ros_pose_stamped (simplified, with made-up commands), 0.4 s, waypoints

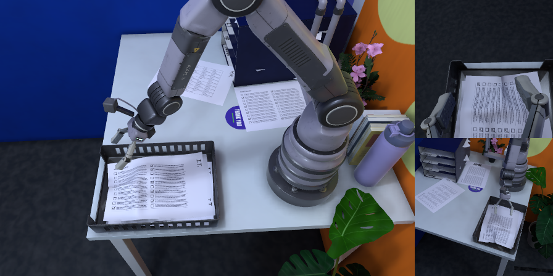R 501 28 215, 65 18 -74, 25 -97 -1, 68. Camera 305 467 857, -3 -59 -81, -100 5 0
pose: {position: {x: 0.5014, y: 0.0284, z: 0.2152}, orientation: {x: -0.925, y: -0.117, z: -0.358, w: 0.050}}
gripper: {position: 0.0677}

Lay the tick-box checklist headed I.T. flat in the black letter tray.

pose: {position: {x: 0.4981, y: 0.0287, z: 0.2203}, orientation: {x: -0.927, y: -0.118, z: -0.354, w: 0.047}}
gripper: {position: 0.0707}
